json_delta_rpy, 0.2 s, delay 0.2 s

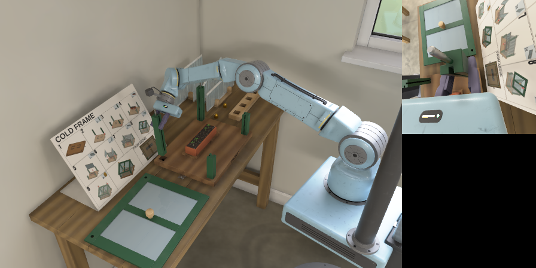R 727 243 198, -17 79 -59, 98 20 0, 25. Base. Camera -173 988 1018, 53 -59 -60, -75 -66 -1

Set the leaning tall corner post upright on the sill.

{"arm": {"position": {"x": -0.3, "y": -0.5, "z": -8.6}, "grip": 0.00}}
